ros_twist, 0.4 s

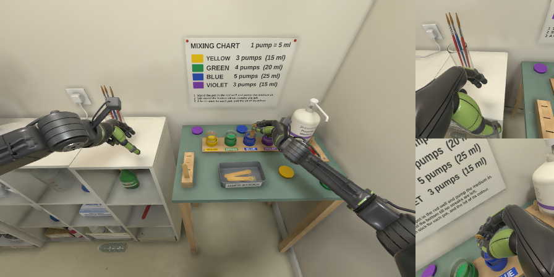R 666 -205 120, 58 70 -42, 79 -61 7, 0, tips 14 41 124, 23 53 125, 6 53 125, -10 43 55, -22 42 50. L 499 246 195, 24 -40 -89, -86 -51 0, 80, tips 15 1 124, 24 -94 125, 6 -94 125, -10 -40 66, -21 -39 60. Base. Head 0 43. Camera 105 1 577, 73 0 -68, 0 -100 0

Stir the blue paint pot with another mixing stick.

right_twist: {linear: {x: 0.039, y: 0.016, z: -0.003}, angular: {x: 0.00, y: 0.00, z: 0.00}}
right_gripper: {position: 0.000}
right_thumb: {thumb_x: 0.000, thumb_y: 0.000, thumb_z: 0.000}
right_index: {index_x: 0.000, index_y: 0.000, index_z: 0.000}
right_middle: {middle_x: 0.000, middle_y: 0.000, middle_z: 0.000}
right_ring: {ring_x: 0.000, ring_y: 0.000, ring_z: 0.000}
right_little: {little_x: 0.000, little_y: 0.000, little_z: 0.000}
left_twist: {linear: {x: 0.002, y: -0.002, z: 0.000}, angular: {x: 0.00, y: 0.00, z: 0.00}}
left_gripper: {position: 0.080}
left_thumb: {thumb_x: 0.000, thumb_y: 0.000, thumb_z: 0.000}
left_index: {index_x: 0.000, index_y: 0.000, index_z: 0.000}
left_middle: {middle_x: 0.000, middle_y: 0.000, middle_z: 0.000}
left_ring: {ring_x: 0.000, ring_y: 0.000, ring_z: 0.000}
left_little: {little_x: 0.000, little_y: 0.000, little_z: 0.000}
cmd_vel: {linear: {x: 0.000, y: 0.000}, angular: {z: 0.000}}
head: {pan: 0.00, tilt: 0.00}
